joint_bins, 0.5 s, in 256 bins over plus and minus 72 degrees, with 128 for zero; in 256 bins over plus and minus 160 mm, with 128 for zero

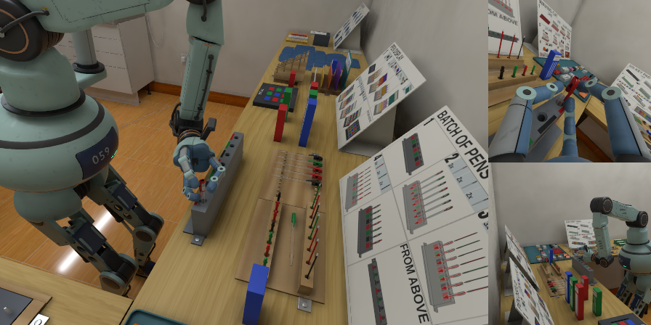R joints -19 61 127 80 -95 104, 394 -110 897, 49 -87 0, -87 -49 0, 23, tips 0 -19 147, 17 10 147, -17 10 146. Torso joints 287. Base. Camera 548 -459 1270, -15 77 -62, 97 24 6

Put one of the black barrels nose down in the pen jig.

119 115 135 137 131 123 39 128 129 128 127 127 128 129 128 128 128 128 128 128
